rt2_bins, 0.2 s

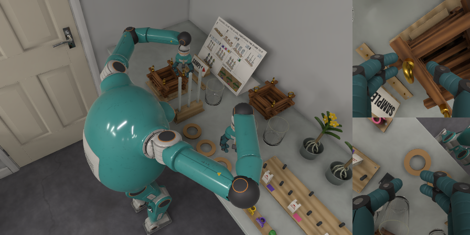R 305 -313 206, -1 -1 -100, -70 71 0, 25, tips 0 -22 146, 12 21 147, -12 20 146. L 437 265 125, 0 0 -100, -80 61 0, 42, tips 0 31 145, 12 -27 146, -12 -28 146. Base. Camera -232 -705 1178, 34 53 -78, 85 -53 1

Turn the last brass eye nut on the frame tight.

0 128 128 128 128 128 128 204 128 128 128 128 128 128 128 128 128 128 128 128 128 128 128 163 128 128 128 128 127 128 128 127 128 128 128 128
